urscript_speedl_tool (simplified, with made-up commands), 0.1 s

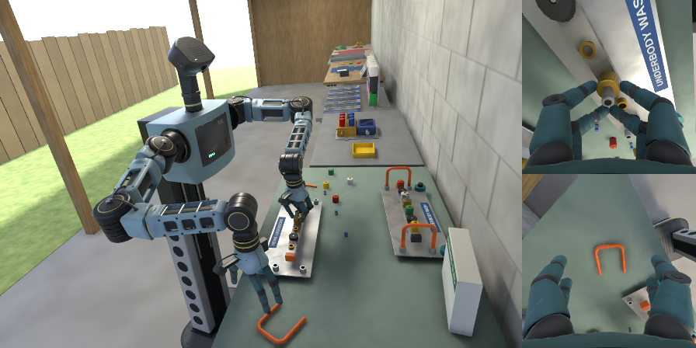R -86 587 598, 1 100 0, -63 0 77, 112, tips 18 -65 131, 19 65 131, -19 65 131, -19 -65 131. L 64 674 1041, 7 99 7, -73 0 68, 28, tips 19 21 130, 19 -23 131, -19 -7 126, -19 8 127. Base. Camera 1607, -5 43 90, 99 12 0

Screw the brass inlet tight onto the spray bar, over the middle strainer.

right: speedl(in_tool([0.000, 0.000, 0.000, 0.00, 0.00, 0.00]), a=5)
right: rq_move(0)
right: set_thumb([0.000, 0.000, 0.000])
right: set_index([0.000, 0.000, 0.000])
right: set_middle([0.000, 0.000, 0.000])
right: set_ring([0.000, 0.000, 0.000])
left: speedl(in_tool([-0.004, 0.001, -0.015, 0.00, 0.00, 0.00]), a=5)
left: rq_move(163)
left: set_thumb([-0.010, 0.051, -0.001])
left: set_index([0.000, -0.032, -0.009])
left: set_middle([0.000, -0.110, 0.020])
left: set_ring([0.000, 0.110, 0.020])
set_base([0.000, 0.000, 0.00])
